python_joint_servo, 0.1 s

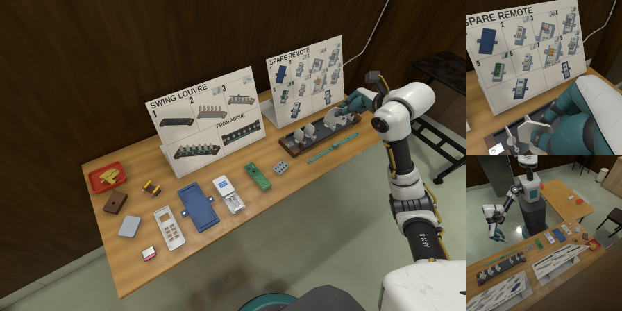R joints 52 49 114 41 -104 71, 555 -420 256, 40 36 -85, 67 -74 1, 0, tips 16 39 124, 17 52 126, 7 45 63, -10 42 57, -22 41 51. Torso joints 212. Base. Camera 208 159 768, 53 -29 -79, -46 -89 1
arm.servo_j([0.902, 0.856, 1.995, 0.713, -1.813, 1.238])
arm.gripper.move(0.000)
arm.move_thumb(0.016, 0.039, 0.124)
arm.move_index(0.017, 0.052, 0.126)
arm.move_middle(0.007, 0.045, 0.063)
arm.move_ring(-0.010, 0.042, 0.057)
arm.move_little(-0.022, 0.041, 0.051)
torso.move(0.212)
base.move(0.000, 0.000, 0.000)

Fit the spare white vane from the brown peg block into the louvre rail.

arm.servo_j([0.877, 0.749, 1.949, 0.462, -1.822, 1.266])
arm.move_thumb(0.018, 0.047, 0.122)
arm.move_index(0.018, 0.044, 0.123)
arm.move_ring(-0.011, 0.042, 0.057)
arm.move_little(-0.021, 0.041, 0.052)
